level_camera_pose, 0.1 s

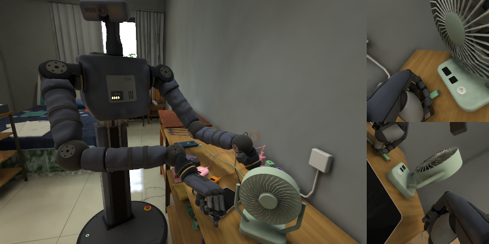R 97 399 402, 12 84 -52, 80 -39 -45, 0, tips 21 44 80, 17 48 124, 7 44 74, -10 40 66, -23 39 60. L 286 441 511, -10 98 -19, -88 0 47, 0, tips 18 -38 106, 19 -52 108, 7 -45 63, -10 -43 56, -22 -42 51. Base. Camera 442, 1 28 96, 100 -3 0
R524600351512584448580461455000t500500500i500500500m500500500r500500500l500500500 L571610378490598481412500547000t500500500i500500500m500500500r500500500l500500500 B500500500

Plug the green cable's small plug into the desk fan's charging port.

R524599356508580441573455449000i500501500 Lt502486492i503513491
